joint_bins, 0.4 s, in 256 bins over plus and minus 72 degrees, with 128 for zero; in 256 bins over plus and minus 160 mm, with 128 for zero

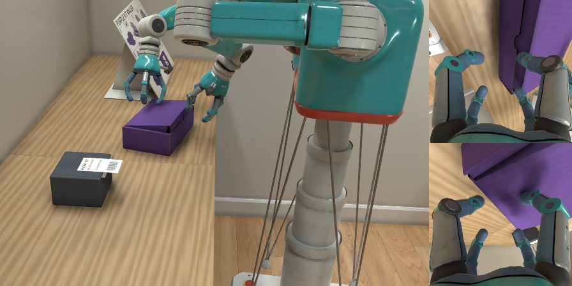R joints 76 32 -82 67 -72 54 121, 545 -54 889, 1 47 -88, -17 87 46, 62, tips 0 -37 123, 42 0 123, 0 38 123, -37 0 123. L joints 90 15 -98 108 -126 75 159, 376 -25 885, 43 -6 -90, 71 63 31, 62, tips 0 38 123, 38 0 123, 0 -38 123, -42 0 123. Torso joints 479. Base. Camera 210 1267 1433, 8 -89 -45, -99 -12 6

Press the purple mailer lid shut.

129 127 127 128 127 129 128 124 128 128 128 125 128 128 128 128 128 128 128 128 131 131 133 128 137 128 122 126 128 128 128 128 128 128 128 128 128 131 128 128 128 128 128 128
